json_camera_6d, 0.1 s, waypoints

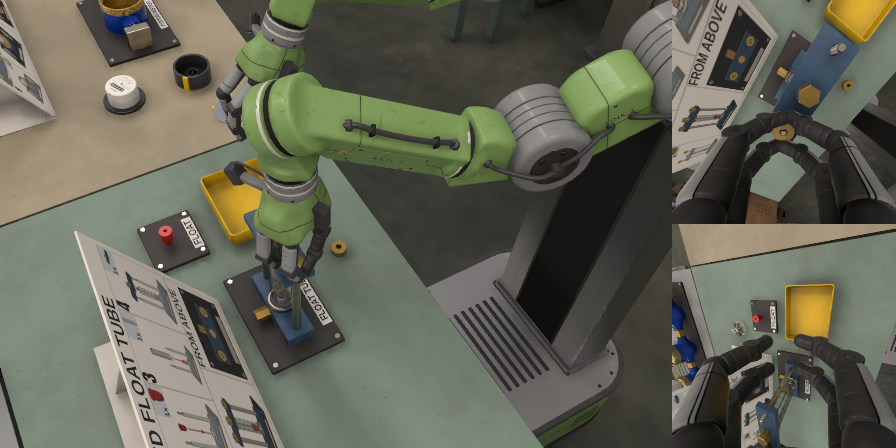R -129 -148 1072, -36 71 60, 80 -10 60, 23, tips 18 -19 146, 18 19 146, -18 19 147, -18 -19 146. L -53 47 926, -2 61 79, 53 -66 53, 0, tips 19 7 147, 18 -2 144, -18 -6 147, -18 0 143. Base. Camera 962, 2 -61 -79
{"right": {"position": [-0.129, -0.148, 1.072], "rotation": [-0.486, -0.697, 0.528, 0.796, -0.102, 0.597], "gripper": 0.023, "thumb": [0.018, -0.019, 0.146], "index": [0.018, 0.019, 0.146], "middle": [-0.018, 0.019, 0.147], "ring": [-0.018, -0.019, 0.146]}, "left": {"position": [-0.053, 0.047, 0.926], "rotation": [-0.848, -0.428, 0.312, 0.530, -0.664, 0.528], "gripper": 0.000, "thumb": [0.019, 0.007, 0.147], "index": [0.018, -0.002, 0.144], "middle": [-0.018, -0.006, 0.147], "ring": [-0.018, 0.000, 0.143]}, "base": [0.000, 0.000, 0.000]}

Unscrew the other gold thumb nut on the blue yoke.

{"right": {"position": [-0.129, -0.147, 1.073], "rotation": [-0.486, -0.696, 0.528, 0.796, -0.102, 0.597], "gripper": 0.048, "thumb": [0.018, -0.034, 0.146], "index": [0.018, 0.034, 0.146], "middle": [-0.018, 0.034, 0.147], "ring": [-0.018, -0.034, 0.146]}, "left": {"position": [-0.053, 0.047, 0.927], "rotation": [-0.766, -0.516, 0.383, 0.642, -0.598, 0.479], "gripper": 0.000, "thumb": [0.019, 0.006, 0.145], "index": [0.018, -0.004, 0.144], "middle": [-0.018, -0.004, 0.144], "ring": [-0.018, 0.004, 0.144]}, "base": [0.000, 0.000, 0.000]}
